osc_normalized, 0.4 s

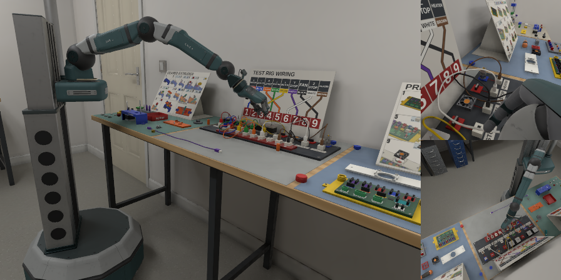R 765 -387 114, 49 24 -84, 36 -93 -5, 8, tips 15 31 124, 16 63 125, 6 43 75. Base. Camera 167 -1319 297, 35 90 -27, 93 -36 3

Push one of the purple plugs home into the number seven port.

[-0.007, -0.005, 0.024, 0.000, 0.000, 0.000, 0.83, 0.000, 0.000, 0.000, 0.000, 0.000, 0.000, 0.000, 0.000, 0.000, 0.000, 0.000, 0.000]
